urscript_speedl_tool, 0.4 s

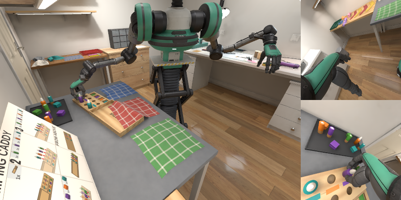R -470 454 791, 0 100 1, -99 1 -11, 18, tips 15 28 124, 24 60 126, 6 62 126, -10 43 56, -22 42 51. L 687 290 834, 0 100 0, 17 0 99, 96, tips 15 12 123, 21 -106 124, 4 -106 125, -13 -107 122, -28 -104 102. Base. Camera 512, -1 52 85, 100 2 0

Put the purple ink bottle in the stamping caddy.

speedl(in_tool([-0.001, 0.000, 0.015, 0.00, 0.00, 0.00]), a=5) # right
rq_move(248) # right
set_thumb([0.000, 0.000, 0.000]) # right
set_index([0.000, 0.000, 0.000]) # right
set_middle([0.000, 0.000, 0.000]) # right
set_ring([0.000, 0.000, 0.000]) # right
set_little([0.000, 0.000, 0.000]) # right
speedl(in_tool([0.000, 0.000, 0.000, 0.00, 0.00, 0.00]), a=5) # left
rq_move(0) # left
set_thumb([0.000, 0.000, 0.000]) # left
set_index([0.000, 0.000, 0.000]) # left
set_middle([0.000, 0.000, 0.000]) # left
set_ring([0.000, 0.000, 0.000]) # left
set_little([0.000, 0.000, 0.000]) # left
set_base([0.000, 0.000, 0.000])
